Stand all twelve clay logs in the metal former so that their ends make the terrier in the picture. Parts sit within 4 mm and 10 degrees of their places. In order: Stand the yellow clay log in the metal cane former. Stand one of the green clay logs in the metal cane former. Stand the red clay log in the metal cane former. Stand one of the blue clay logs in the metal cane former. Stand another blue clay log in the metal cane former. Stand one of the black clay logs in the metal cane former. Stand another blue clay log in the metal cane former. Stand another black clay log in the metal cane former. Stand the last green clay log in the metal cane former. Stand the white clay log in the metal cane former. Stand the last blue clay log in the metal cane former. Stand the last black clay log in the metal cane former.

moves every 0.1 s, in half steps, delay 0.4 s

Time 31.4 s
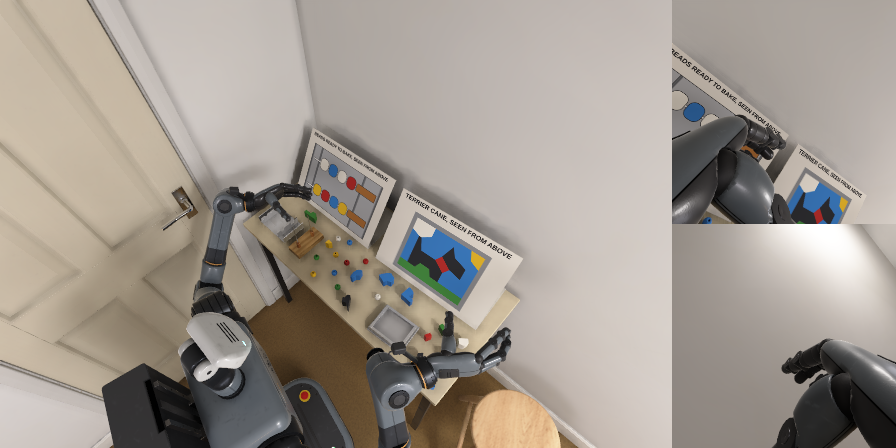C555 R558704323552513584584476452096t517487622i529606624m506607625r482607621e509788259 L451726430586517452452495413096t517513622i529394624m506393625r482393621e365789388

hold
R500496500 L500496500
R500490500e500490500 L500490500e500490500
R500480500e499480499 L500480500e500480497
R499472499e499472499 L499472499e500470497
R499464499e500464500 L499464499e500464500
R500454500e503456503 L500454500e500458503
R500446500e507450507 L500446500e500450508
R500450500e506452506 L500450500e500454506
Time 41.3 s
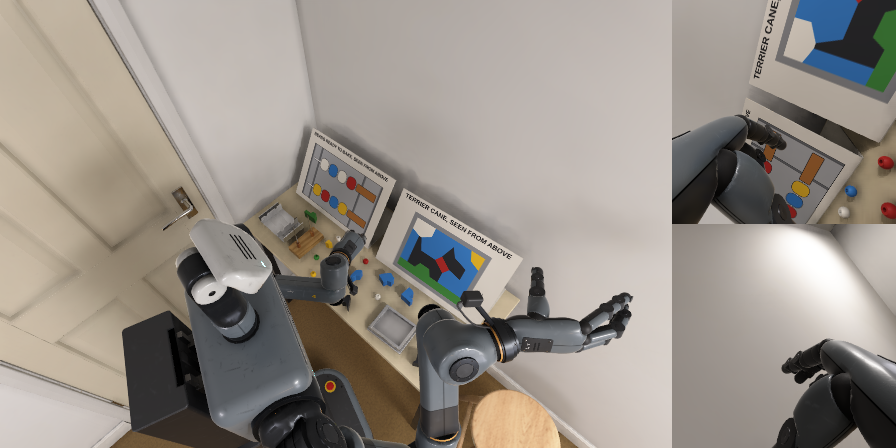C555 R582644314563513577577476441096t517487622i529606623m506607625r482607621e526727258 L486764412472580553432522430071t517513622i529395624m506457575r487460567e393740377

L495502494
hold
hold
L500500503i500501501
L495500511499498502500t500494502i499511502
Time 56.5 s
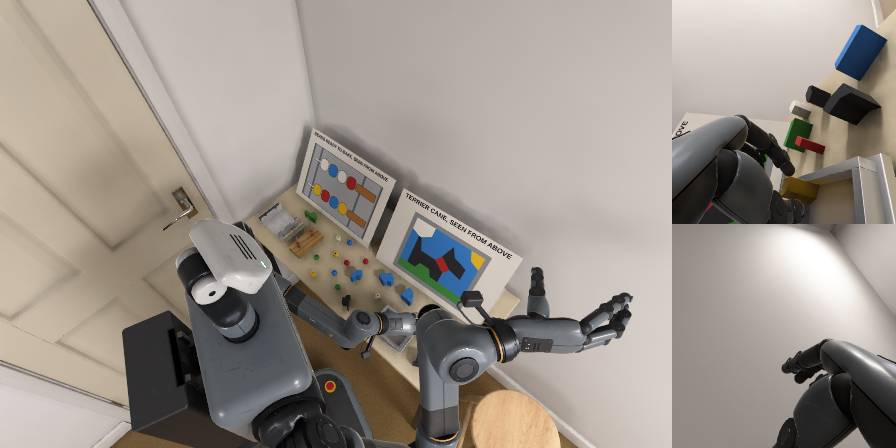C555 R582644314563513577577476441096t517487622i529606623m506607625r482607621e526727258 L533800360532584544405527517013t517474623i525433625m506456574r487460566e417746383

L524472498490482507500
L539486494482470512500
L552494493475458514500e570516437
L559498491469452515500e590508454
L561498490466450513500e603496481
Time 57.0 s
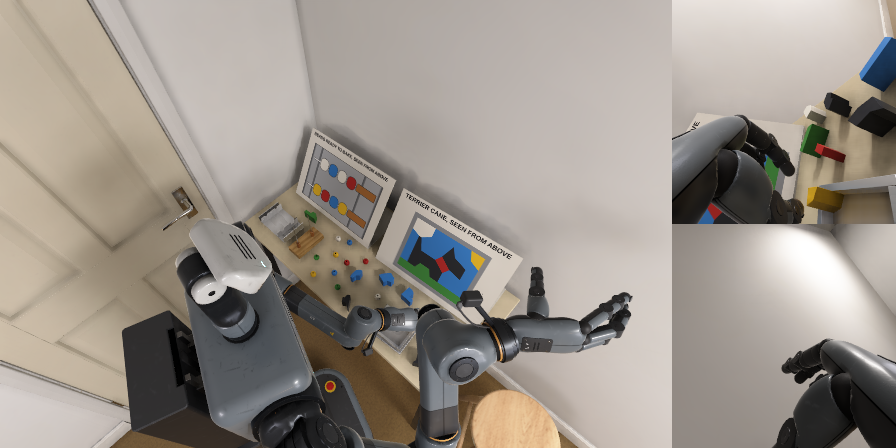C555 R582644314563513577577476441096t517487622i529606623m506607625r482607621e526727258 L535791360529586543404526512013t517474623i525433625m506456575r487460567e417746383

L560498492465448507500e601486497
L559500493465448504500e595478502
L554506494467454501500e579476503
L544518494474464498500e559480501
L531524495482474497500e539486501
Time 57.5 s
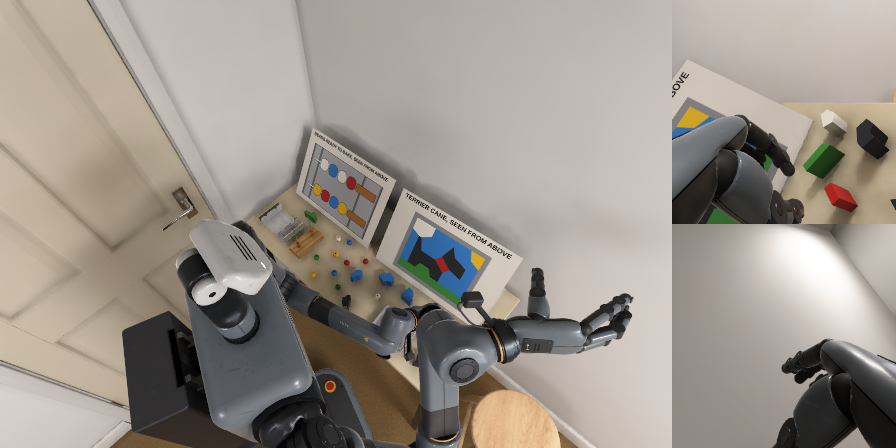C555 R582644314563513577577476441096t517487622i529606623m506607625r482607621e526728258 L549791358504597524407513467013t517474623i525433625m506456575r487460567e437748372

L514522498490486497500e521492505
L504516501496494499500e508496506
Le502498504
hold
hold
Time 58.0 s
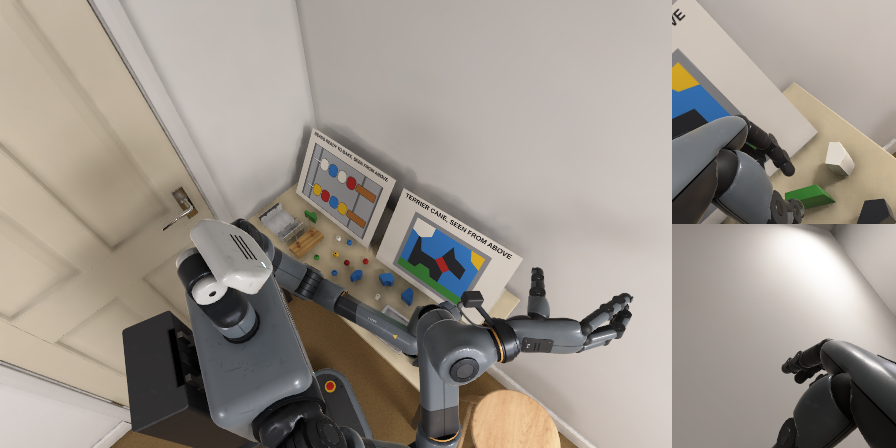C555 R582644314563513577577476441096t517487622i529606623m506607625r482607621e526728258 L560795356500600501424501435013t517474623i525433625m506456575r487460567e456743372

hold
L498502503
L496506505e501496513
L498512503e504494518
L499516502e505496514
L499520502e504498505
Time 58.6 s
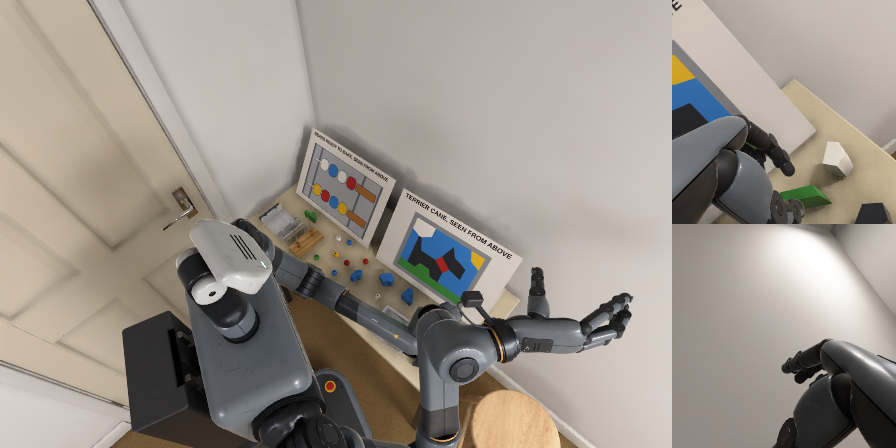C555 R582644314563513577577476441096t517487622i529606623m506607625r482607621e526728258 L560796356500600500425500434013t517474623i525433625m506456575r487460567e457742373

L500520500
L501514498
L498508499
L500504500
L500502500
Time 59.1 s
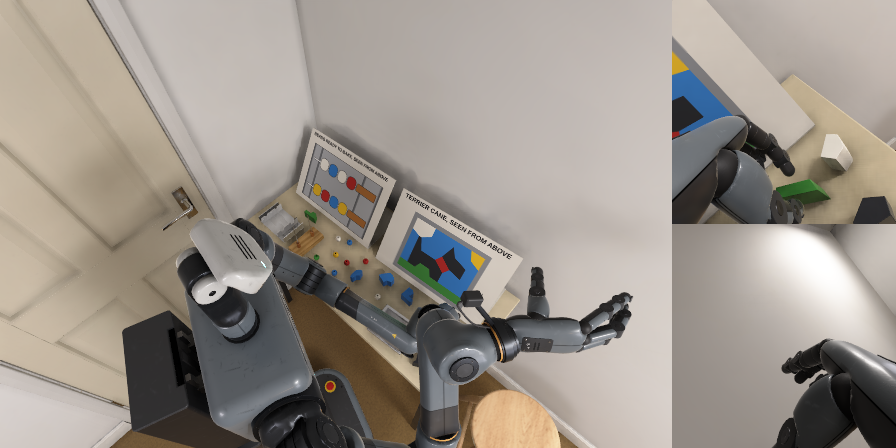C555 R582644314563513577577476441096t517487622i529606623m506607625r482607621e526728258 L560800357500600500425500434013t517474623i525433625m506456575r487460567e458741376

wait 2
Lt500496500i500504500
hold
Lt500496500
Lt500496500i500504500
Li500504500
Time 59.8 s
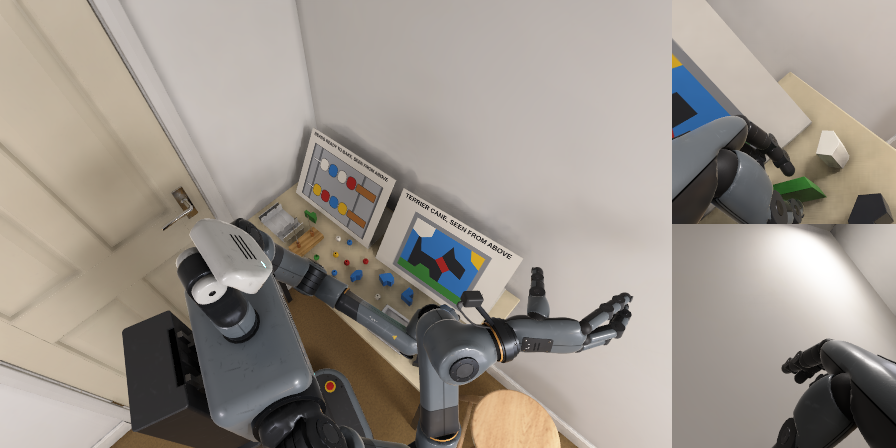C555 R582644314563513577577476441096t517487622i529606623m506607625r482607621e526727258 L560802356500600500425500434013t517474623i525433625m506456575r487460567e458741375

Lt500496500i500504500
Lt500496500i500504500
Lt500496500i500504500
Lt500499499i500502499
Lt501495498i500506497m500500498r500500498
